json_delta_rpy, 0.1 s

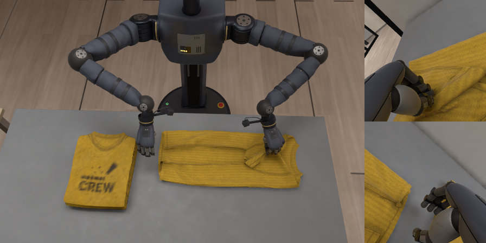R 548 -158 913, 0 0 -100, 100 0 0, 41, tips 15 19 124, 21 74 125, 4 75 125, -13 75 122, -28 77 110. L 524 365 858, 9 5 -99, -90 -43 -10, 0, tips 16 -39 125, 22 -52 126, 2 -48 125, -12 -47 122, -27 -49 109. Base. Camera 1099 54 2179, -48 -6 -88, -5 100 -4

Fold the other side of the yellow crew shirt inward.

{"left": {"position": {"x": -7.1, "y": -0.1, "z": 0.4}, "rotation": {"roll": 0.9, "pitch": -1.9, "yaw": 0.1}}}
